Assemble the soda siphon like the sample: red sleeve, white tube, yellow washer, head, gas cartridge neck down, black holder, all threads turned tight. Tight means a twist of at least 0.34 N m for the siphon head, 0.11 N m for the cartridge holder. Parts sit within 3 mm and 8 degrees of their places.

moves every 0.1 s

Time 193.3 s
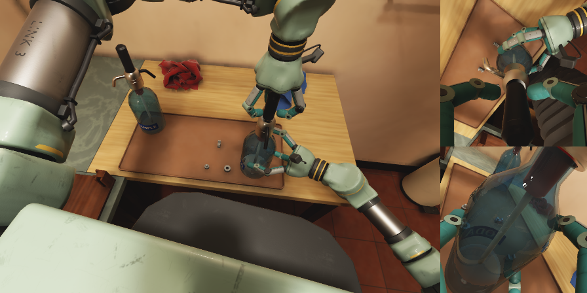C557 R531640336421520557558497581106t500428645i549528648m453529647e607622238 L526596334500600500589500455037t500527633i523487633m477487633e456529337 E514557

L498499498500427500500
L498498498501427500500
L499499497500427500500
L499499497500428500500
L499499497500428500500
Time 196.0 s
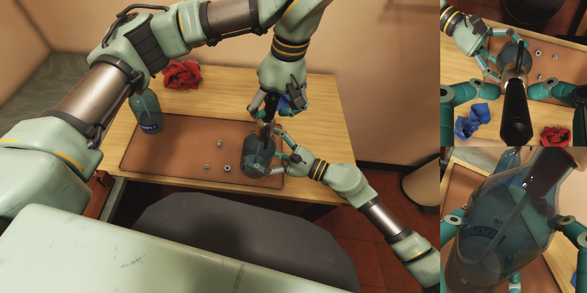C557 R531640336421520557558497581106t500428645i549528648m453529647e607622238 L527596334499600500419499442037t500527633i523487633m477487633e461559340 E514557

Lt500493500i495502500m505502500
hold
Li496503500m504503500
Lt500502500i496503500m504503500
Li496503500m504503500
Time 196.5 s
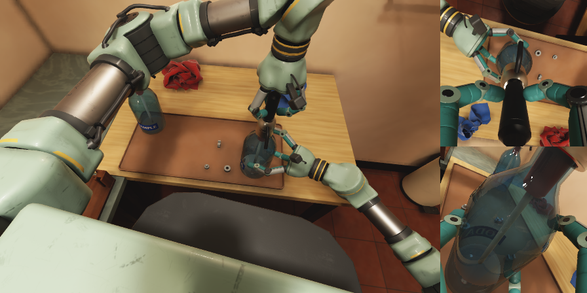C557 R531640336421520557558498581106t500428645i549528648m453529647e607622238 L527596333499600500418499442025t500522633i517490633m483490633e461559340 E514557

Li495503500m505502500
Li500500499m505502500
Lt500496498i496502497m504502497
Lt500492496i491504494m508504494
Lt500492496i489505493m509505493
L499499499500508499500
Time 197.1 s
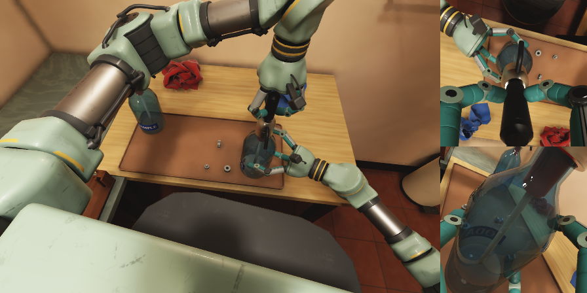C557 R531640336421520557558498581106t500428645i549528648m453529647e607622238 L527596333499600500418499442021t500522632i515492632m486492632e461559340 E514557

L499498498500520499500
L499498498500538499500i491505494
L499498498500554499500
L499498498500565499500
L498498498500570500500
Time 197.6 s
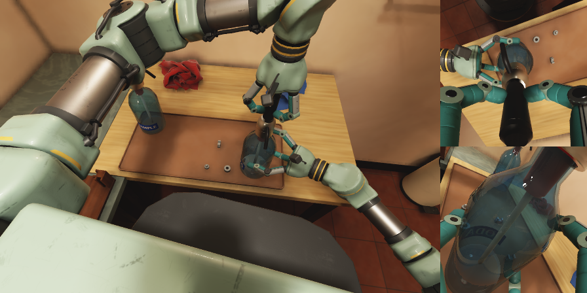C557 R531640336421520557558498581106t500428645i549528648m453529647e607622238 L527596333500600500400500504021t500521632i515491632m485492632e460555340 E514557

L498499498500572500500t500493496i490506493m511505493
L498498498500573500500t500492496i488507492m512505492e497482500
L497498498500573500500t500491495i487508491m513506491
L497498498500573500500
L497498499500572499500
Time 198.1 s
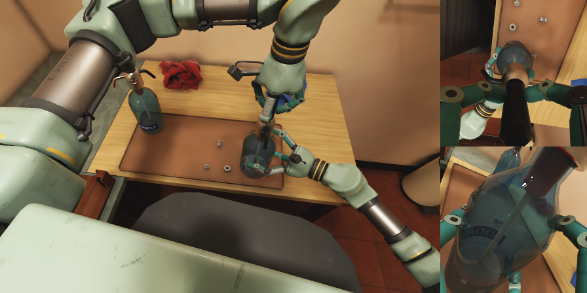C557 R531640336421520557558498581106t500428645i549528648m453529647e607622238 L527596332499600499455500589021t500521632i515491632m486492632e458547340 E514557

L497498499500572499500
L497498499500572500500
L497498500500573500500
L497498500500573500500e499486498
L497498501500573499500
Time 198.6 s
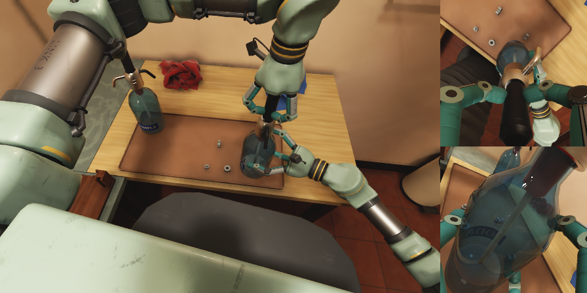C557 R531640336421520557558498581106t500428645i549528648m453529647e607622238 L526596333499600500546501589021t500521632i515491632m486492632e457539339 E514557

L497498501500573499500
L498499501500573500500
L499499501500573500500
L499499501500573500500
L499498501500573499500
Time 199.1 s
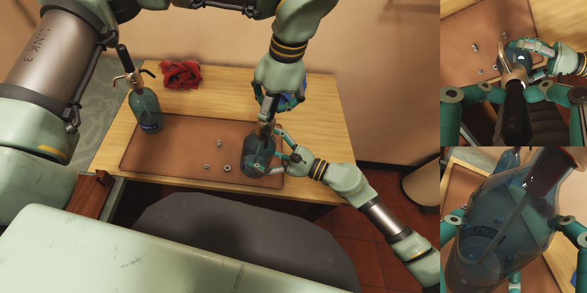C557 R531640336421520557558498581106t500428645i548528648m453529647e607622239 L526596333499600500600501492021t500521632i515491632m486492632e456533338 E514557

L499499501500573499500
L499499501500573499500
L500499500500573500500
L500498500500573500500e502494498
L501499500500573500500
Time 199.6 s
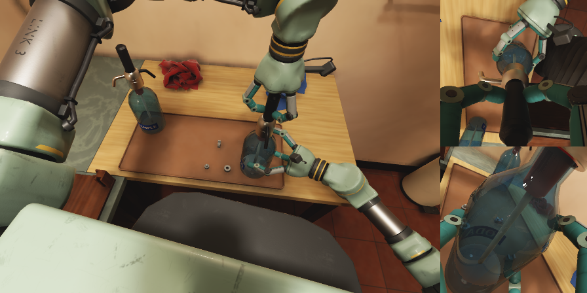C557 R531640336421520557558498581106t500428645i549528648m453529647e607622238 L526596334500600500542500409021t500521632i515492632m486492632e457528337 E514557

L501499500500573499500
L501498499500572499500
L500499498500572499500
L500499498501573500500
L500499498500566500500i486507490m513505491
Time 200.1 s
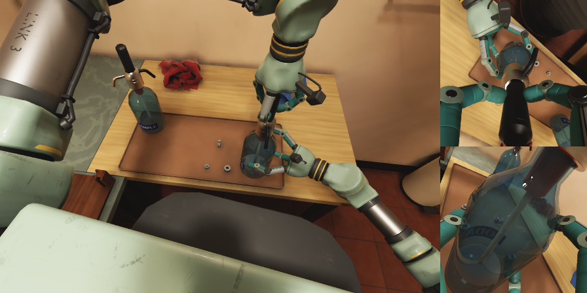C557 R531640336421520557558498581106t500428645i548528648m453529647e607622238 L527596334501600500442500419021t500521632i515492632m486492632e457525336 E514557

L500498498500554500500
L499498498500536500500
L499498499500520500500t500493496i488506492m511504493
Lt500495497i490505493m509503494
hold
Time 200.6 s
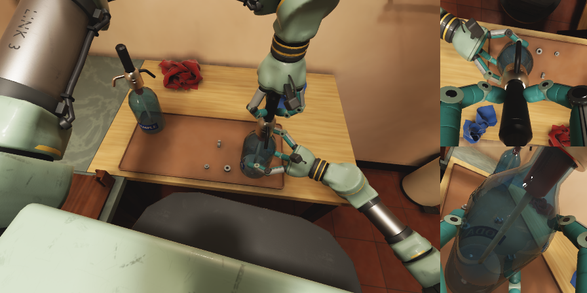C557 R531640336421520557558498581106t500428645i549528648m453529647e607622238 L527596333500600500414500450021t500521632i515491632m486491632e458523335 E514557

hold
Lt500494497
hold
hold
L498498499
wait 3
Lt500496498i493503496m507502497
Lt500499499i498501499m502501499
Lt500501500i501500500m499500500
Lt500502500i502499500m498499500
Lt500503500i503498500m497498500
Lt500504500i504497499m496497499
Lt500505500i506497500m494496500
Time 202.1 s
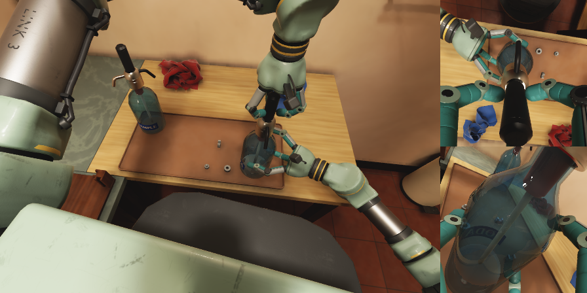C557 R531640336421520557558497581106t500428645i549528648m453529647e607622238 L527596333500600500414500450029t500525632i518489633m482489633e458523335 E514557

Lt500502500m495497500
hold
hold
L499499499500497499500
L499499499501486500500
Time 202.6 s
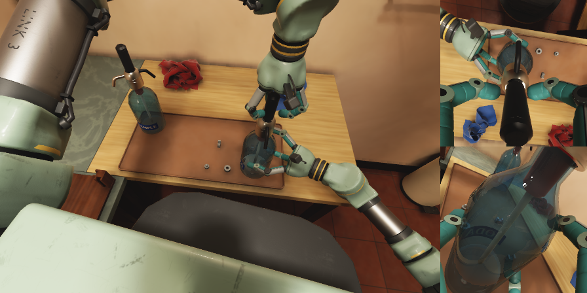C557 R531640336421520557558497581106t500428645i549528648m453529647e607622238 L527596333500600500414500449037t500527632i523487633m477486633e458523336 E514557

L499499499501472500500
L498499499501454500500
L498499500500440500500
L497499500500431500500e498510504
L497498500500428500500
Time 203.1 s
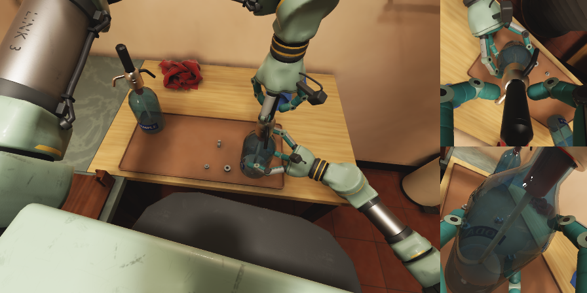C557 R531640336421520557558497581106t500428645i549528648m453529647e607622239 L527596334500600500463500407037t500527632i523487633m477486633e457525336 E514557

L497499500500427500500
L497499499500427500500
L498499499500427500500
L497499498500427500500
L498499498500428500500
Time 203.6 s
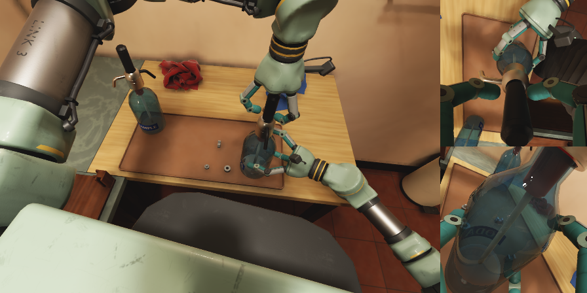C557 R531640336421520557558497581106t500428645i549528648m453529647e607622238 L526596334499600500563501422037t500527632i523487633m477486633e457529337 E514557

L497499498500427500500e499513503
L498499498500427500500
L498499498500427500500
L499498498501427500500
L499499497500428500500e502515503
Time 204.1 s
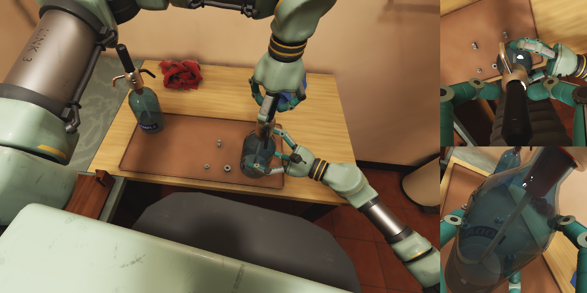C557 R531640336421520557558497581106t500428645i549528648m453529647e607622238 L526596333499600500600501506037t500527632i523487633m477486633e456533338 E514557

L499499497500427500500
L499499498500427500500
L500499498500427500500
L500499498500428500500e504518502
L501499498500428500500
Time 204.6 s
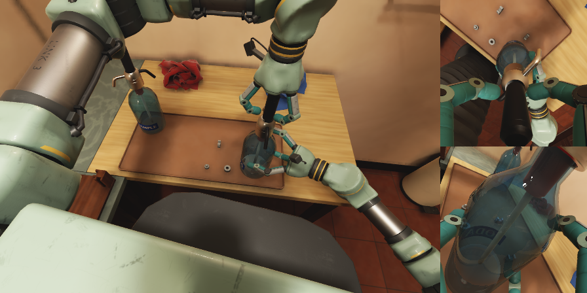C557 R531640336421520557558497581106t500428645i549528648m453529647e607622238 L526596333500600499534501594037t500527632i523487633m477486633e456540340 E514557

L501499499500427500500
L501499499500427500500
L500499500500427500500
L500499500500427500500e505521501
L500499500500427500500
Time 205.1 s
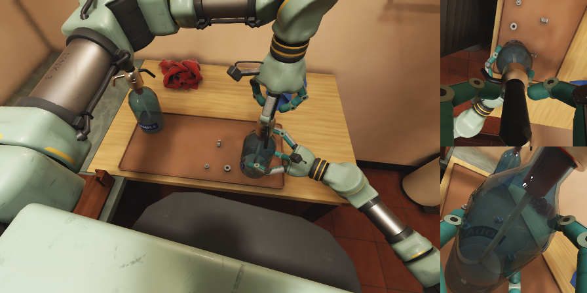C557 R531639336421520557558497581106t500428645i549528648m453529647e607622239 L527595333500600500434500575037t500527632i523487633m477486633e458547340 E514557

L500499500500427500500
L499499500500427500500
L499499501500428500500
L499499501500430500500
L499499501500441500500
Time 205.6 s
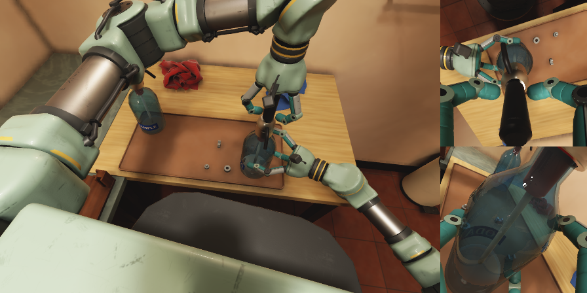C557 R531640336421520557558497581106t500428645i549528648m453529647e607622238 L527596333500600500402500480037t500527632i523487633m477486633e460555340 E514557

L499499500500454500500e506519498
L499499499500473499500
L498499499500487500500
L498499499500496500500
hold
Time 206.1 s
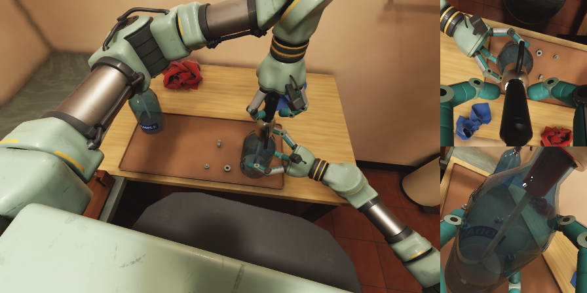C557 R531640336421520557558497581106t500428645i549528648m453529647e607622238 L527596333500600500419500442037t500527632i523487633m477486633e461560340 E514557

L499499499
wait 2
Lt500494500i495502500m504503500
hold
Li495502500m504503500
Lt500501500i496503500m504503500
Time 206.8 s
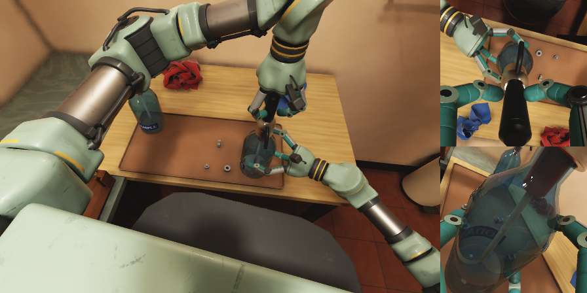C557 R531640336421520557558498581106t500428645i548528648m453529647e607622238 L527596333500600500419500442028t500522632i519489633m481489633e461560340 E514557

Li496503500m504503500
Lt500502500i496503500m505502500
Li495503500m505502500
Lt500498499i497502498m503501498
Lt500493497i492504494m508504494
Lt500490495i487507490m512507490
L499499499500503500500t500490495i487507490m513507490
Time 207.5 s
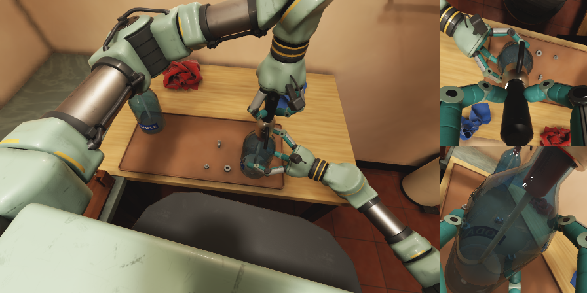C557 R531640336421520557558497581106t500428645i549528648m453529647e607622238 L527596333500600500419500442021t500522632i515492632m485492632e461560339 E514557

L499498499500514500500
L499498499500528500500t500493497i489506493m511506493
L499498499500546500500t500495498i492505495m509504495
L499498499500560500500t500495497
L499498498500569500500
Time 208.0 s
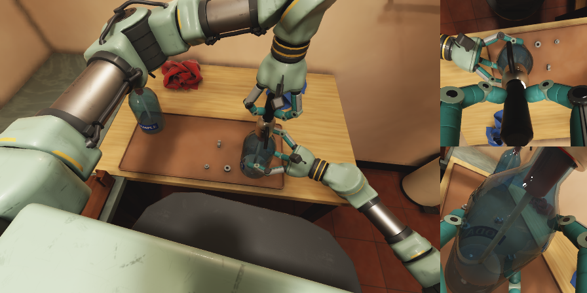C557 R531640336421520557558497581106t500428645i549528648m453529647e607622238 L527596333500600500403500475021t500521632i515491632m485492632e460556340 E514557

L498498498500572499500
L498499498500573499500t500494496i490506493m510505493
L497499498500573500500t500493496i489506492m512505492
L497498498500573500500t500492496i488507491m513506491
L497498499500573500500e498483499
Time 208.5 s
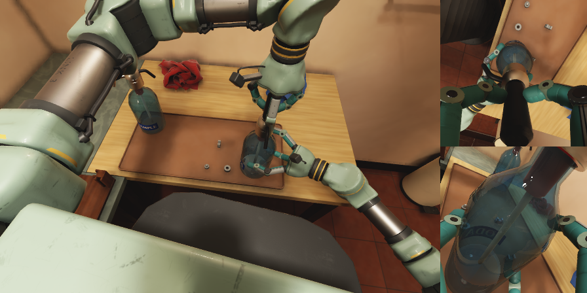C557 R531640336421520557558498581106t500428645i549528648m453529647e607622238 L527596333500600500438500578021t500521631i514491632m485492632e458547340 E514557

L497498499500573500500
L497498500500573499500
L497498500500574499500
L497498500500574500500
L497498500500573500500
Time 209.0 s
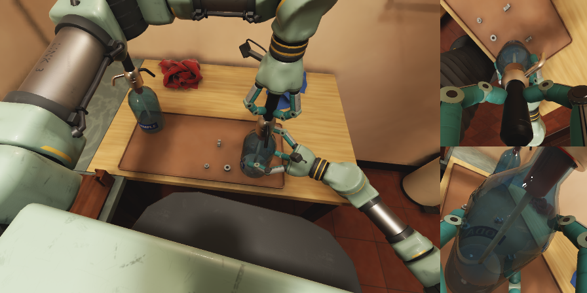C557 R531639336421520557558498581106t500428645i548528648m453529647e607622239 L526595333500600500538500592021t500521631i514491632m485492632e456539340 E514557

L498498500500573500500
L498498501500573499500
L498498501500573499500
L498499501500573499500
L499498501501573500500e500491499
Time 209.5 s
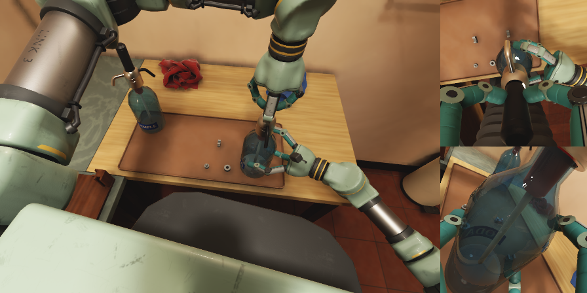C557 R531639336421520557558498581106t500428645i548528648m453529647e607622239 L526595333500600500599500512021t500521631i514491632m485492632e456533338 E514557

L500498501501574500500
L500498501500574500500t500492495m514505491
L500499500500574500500
L500499500500572500500
L500499500500566500500
